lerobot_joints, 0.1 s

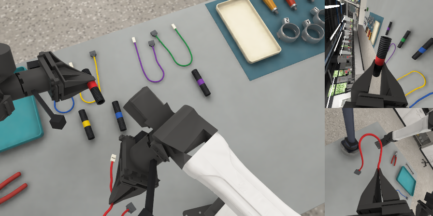R joints 32 -15 107 73 41 55, 164 -58 250, -25 73 -64, 39 68 62, 3. L joints 25 18 96 8 49 71, 448 -34 209, 31 -86 -40, -19 36 -91, 20. Camera 154 -147 760, 32 -8 -94, -22 -98 1
{"right_j1.pos": 31.6, "right_j2.pos": -15.1, "right_j3.pos": 107.4, "right_j4.pos": 72.9, "right_j5.pos": 41.3, "right_j6.pos": 55.2, "right_grip.pos": 4, "left_j1.pos": 24.5, "left_j2.pos": 17.8, "left_j3.pos": 95.5, "left_j4.pos": 8.5, "left_j5.pos": 49.3, "left_j6.pos": 71.3, "left_grip.pos": 27}

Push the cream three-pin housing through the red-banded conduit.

{"right_j1.pos": 31.6, "right_j2.pos": -15.1, "right_j3.pos": 107.4, "right_j4.pos": 72.9, "right_j5.pos": 41.3, "right_j6.pos": 55.2, "right_grip.pos": 0, "left_j1.pos": 24.5, "left_j2.pos": 17.8, "left_j3.pos": 95.6, "left_j4.pos": 8.5, "left_j5.pos": 49.3, "left_j6.pos": 71.3, "left_grip.pos": 21}
